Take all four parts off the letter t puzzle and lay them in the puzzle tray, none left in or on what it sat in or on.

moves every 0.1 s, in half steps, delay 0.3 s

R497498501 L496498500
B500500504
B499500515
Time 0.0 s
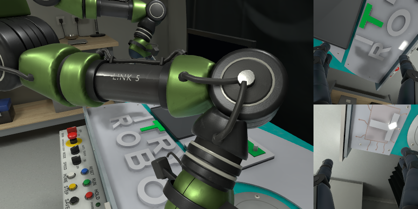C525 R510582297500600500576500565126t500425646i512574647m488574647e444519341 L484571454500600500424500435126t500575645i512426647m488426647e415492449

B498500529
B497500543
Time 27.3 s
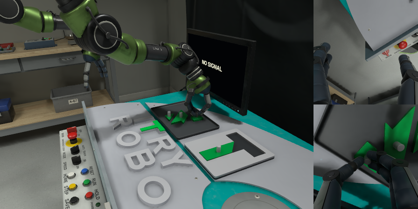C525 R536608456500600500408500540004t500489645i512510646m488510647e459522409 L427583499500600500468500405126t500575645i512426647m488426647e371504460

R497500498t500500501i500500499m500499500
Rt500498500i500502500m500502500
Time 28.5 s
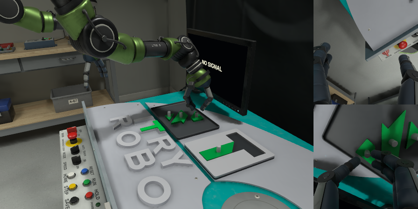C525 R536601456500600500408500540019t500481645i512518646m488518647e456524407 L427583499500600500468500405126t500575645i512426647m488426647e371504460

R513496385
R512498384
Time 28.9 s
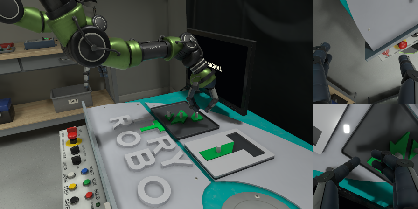C525 R538597441500600500408500540020t500481645i512518647m488518647e452528398 L427583499500600500468500405126t500575645i512426647m488426647e371504460

R513498385
R513500385
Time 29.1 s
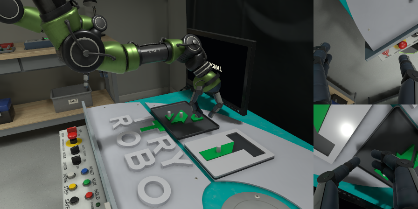C525 R540597431500600500408500540020t500481645i512518647m488518647e450530394 L427583499500600500468500405126t500575645i512426647m488426647e371504460

R513500390
R508500408
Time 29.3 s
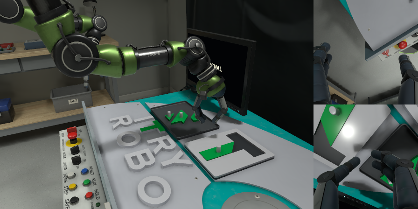C525 R540598424500600500408499540020t500481645i512518647m488518647e447531390 L427583499500600500468500405126t500575645i512426647m488426647e371504460

R508498432
R503498462
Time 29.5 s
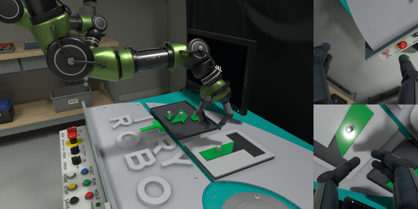C525 R542597411500600500408500540020t500481645i512518647m488518647e446532387 L427583499500600500468500405126t500575645i512426647m488426647e371504460

hold
hold
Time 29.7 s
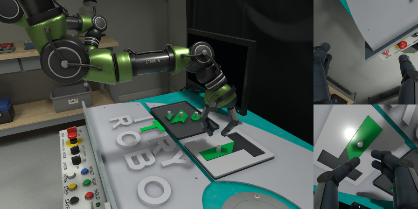C525 R543598402500600501408499540020t500481645i512518647m488518647e445532384 L427583499500600500468500405126t500575645i512426647m488426647e371504460

R497498498
hold
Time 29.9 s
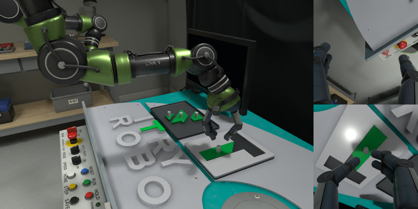C525 R544598398500600500408500540020t500481645i512518647m488518647e444532383 L427583499500600500468500405126t500575645i512426647m488426647e371504460

R497500498
R499514497
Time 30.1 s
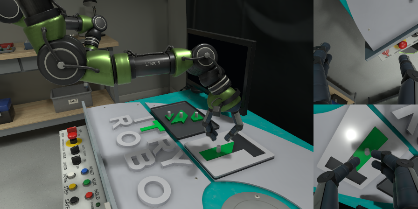C525 R544598398500600500408500540020t500481645i512518647m488518647e444532383 L427583500500600500468500405126t500575645i512426647m488426647e371504460

R500530496t500502501i500498500m500498500
R500540496t500502499i500497499m500497499
R499542497t500502501i500496500m500496500
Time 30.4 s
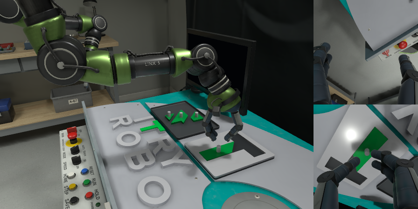C525 R544598397500600500408500540020t500481645i512518647m488518647e444532383 L427583499500600500468500405126t500575645i512426647m488426647e371504460

R498534499t500505500i500495500m500495500
R498524499t500504500
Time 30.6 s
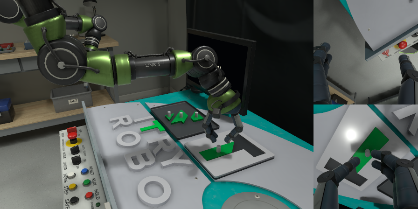C525 R544600397500600500408500540020t500481645i512518647m488518647e445532383 L427583499500600500468500405126t500575645i512426647m488426647e371504460

R498512499t500505500i500495500m500500499
Rt500501499i500499499m500498499
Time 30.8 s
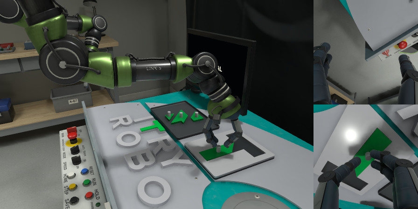C525 R544604397500600500408500540016t500482645i512516646m488516646e446532383 L427583499500600500468500405126t500575645i512426647m488426647e371504460

Rt500502499i500498499m500497499
hold
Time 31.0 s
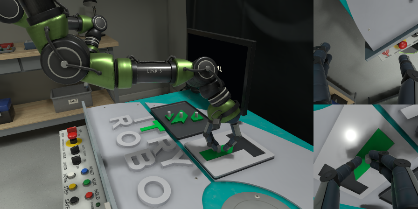C525 R544607397500600500408500540011t500485645i512513647m488514647e446532383 L427583499500600500468500405126t500575645i512426647m488426647e371504460

Rt500502499m500496499
Ri500499500
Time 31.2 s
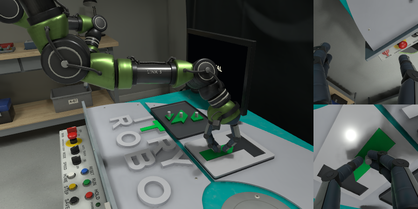C525 R544608397500600500408500540009t500487645i512511647m488514646e446532384 L427583499500600500468500405126t500575645i512426647m488426647e371504460

hold
Rt500501500
R498498499
R499498502
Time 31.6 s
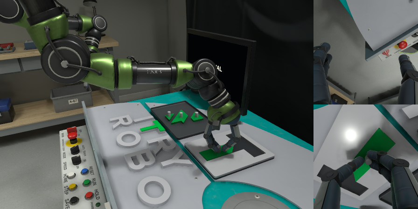C525 R544608397500600500408500540006t500488644i512511646m488513646e446532384 L427583499500600500468500405126t500575645i512426647m488426647e371504460

R499494502
R497486501
R498476499m500498500
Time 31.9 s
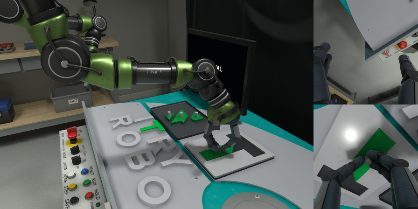C525 R544608397500600500408500540005t500489644i512510646m488513646e446532384 L427583499500600500468500405126t500575645i512426647m488426647e371504460

R496468500
R493464512
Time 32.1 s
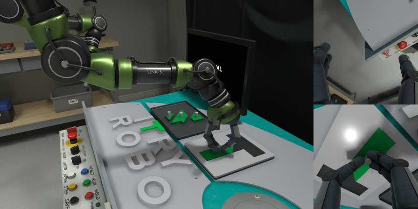C525 R544608397500600500408500540005t500489644i512510646m488512646e446532384 L427583499500600500468500405126t500575645i512426647m488426647e371504460

R485466531
R474474559m500498499
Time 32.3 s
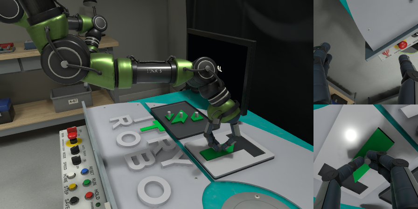C525 R544606397500600500408500540005t500489644i512510646m488512646e446532383 L427583499500600500468500405126t500575645i512426647m488426647e371504460

R464486586i500499500
R455496604
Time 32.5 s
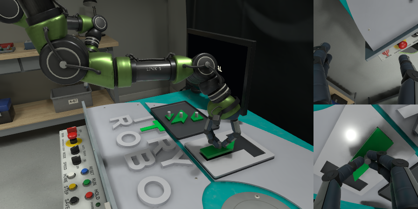C525 R544603398500600500408500540005t500489644i512510646m488512646e445532383 L427583499500600500468500405126t500575645i512426647m488426647e371504460

R454502610
R453504612
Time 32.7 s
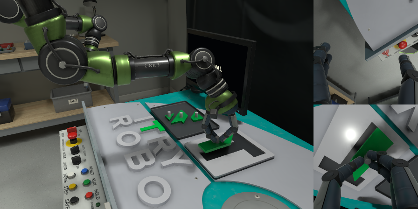C525 R543601402500600500408500540005t500489644i512510646m488512646e444532384 L427583499500600500468500405126t500575645i512426647m488426647e371504460

R454506610t500501500
R459506595m500499500
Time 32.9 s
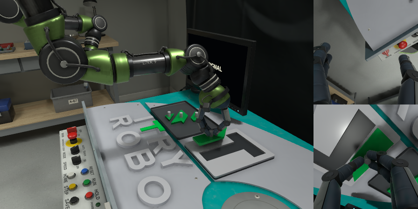C525 R539600411500600500408500540005t500489644i512510646m488511646e443532386 L427583499500600500468500405126t500575645i512426647m488426647e371504460

R468504572
R479502544
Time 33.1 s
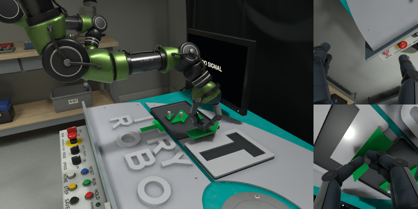C525 R535601421500600500408500540005t500489644i512510646m488511646e443532388 L427583500500600500468500405126t500575645i512426647m488426647e371504460

Rm500498500
hold
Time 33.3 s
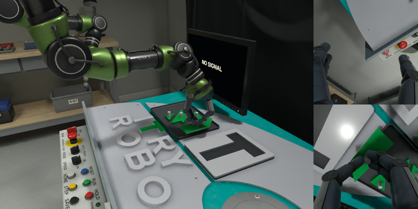C525 R532601428500600500408500540005t500489644i512510646m488511646e443532391 L427583499500600500468500405126t500575645i512426647m488426647e371504460

R498498499
R498498499t500502500i500499500m500498499
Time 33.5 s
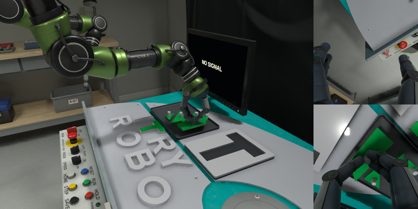C525 R529602435500600500408500540005t500489645i512510646m488512646e444531392 L427583500500600500468500405126t500575645i512426647m488426647e371504460

hold
R497504501
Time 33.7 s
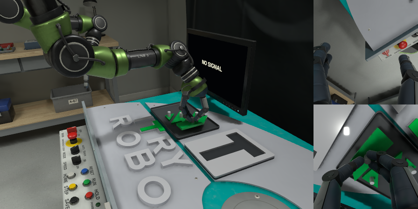C525 R529602436500600500408500540005t500489645i512510646m488511647e444531392 L427583499500600500468500405126t500575645i512426647m488426647e371504460

R497514501t500502499m500497499
R496522500i500498499
